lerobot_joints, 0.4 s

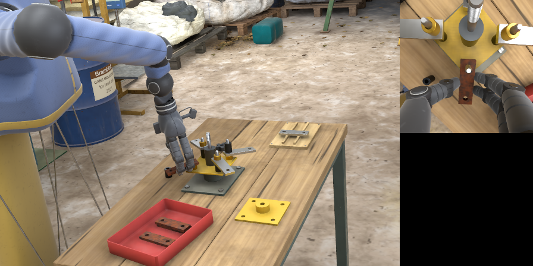R joints 106 52 -122 129 -65 -8 -136, 595 -266 83, 9 5 -99, 49 -87 0, 24, tips 0 -23 175, 15 23 177, -15 23 177. Torso joints 730. Base. Camera 975 -1810 816, -18 91 -37, 98 15 -12
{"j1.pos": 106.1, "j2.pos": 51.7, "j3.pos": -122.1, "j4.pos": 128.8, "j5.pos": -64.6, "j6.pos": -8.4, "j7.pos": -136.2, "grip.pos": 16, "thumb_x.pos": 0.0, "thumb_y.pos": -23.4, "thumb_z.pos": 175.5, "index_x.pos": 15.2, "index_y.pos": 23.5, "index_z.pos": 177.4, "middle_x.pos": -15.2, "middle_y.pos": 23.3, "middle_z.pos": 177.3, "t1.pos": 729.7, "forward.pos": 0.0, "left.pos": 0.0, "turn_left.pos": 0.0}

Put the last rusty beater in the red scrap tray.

{"j1.pos": 107.4, "j2.pos": 48.7, "j3.pos": -121.6, "j4.pos": 126.5, "j5.pos": -68.3, "j6.pos": -2.1, "j7.pos": -135.1, "grip.pos": 6, "thumb_x.pos": 0.0, "thumb_y.pos": -3.9, "thumb_z.pos": 167.8, "index_x.pos": 15.2, "index_y.pos": 8.4, "index_z.pos": 172.7, "middle_x.pos": -15.2, "middle_y.pos": 7.4, "middle_z.pos": 172.5, "t1.pos": 729.8, "forward.pos": 0.0, "left.pos": 0.0, "turn_left.pos": 0.0}
